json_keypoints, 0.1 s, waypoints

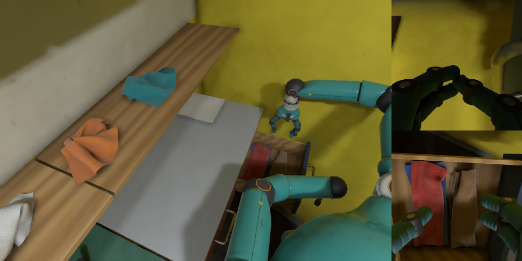R 534 -359 878, -1 0 -100, -75 -66 0, 55, tips 0 -37 145, 12 35 146, -12 35 147. L 282 -377 741, 27 -47 -84, 95 27 16, 0, tips 0 4 144, 12 -5 146, -12 -5 146. Base. Camera 62 293 1659, 64 -30 -71, -49 -87 -7
{"right": {"points": [534.8, -359.9, 998.3, 562.1, -334.3, 878.3, 505.8, -384.2, 878.4], "thumb": [0.0, -36.9, 145.1], "index": [11.5, 35.3, 146.5], "middle": [-11.5, 35.4, 146.8]}, "left": {"points": [248.6, -320.8, 841.4, 291.1, -374.8, 742.5, 272.1, -380.1, 739.2], "thumb": [0.0, 3.8, 144.2], "index": [11.5, -4.7, 145.8], "middle": [-11.5, -4.9, 145.7]}, "base": [0.0, 0.0, 0.000]}

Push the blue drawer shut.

{"right": {"points": [534.3, -360.2, 998.5, 561.8, -334.5, 878.5, 505.1, -384.7, 878.6], "thumb": [0.0, -37.3, 145.2], "index": [11.5, 35.7, 146.5], "middle": [-11.5, 35.8, 146.9]}, "left": {"points": [248.1, -321.0, 835.8, 291.8, -374.3, 737.0, 272.8, -379.6, 733.5], "thumb": [0.0, 2.9, 143.7], "index": [11.5, -4.0, 145.4], "middle": [-11.5, -4.3, 145.3]}, "base": [0.5, 0.3, 0.000]}
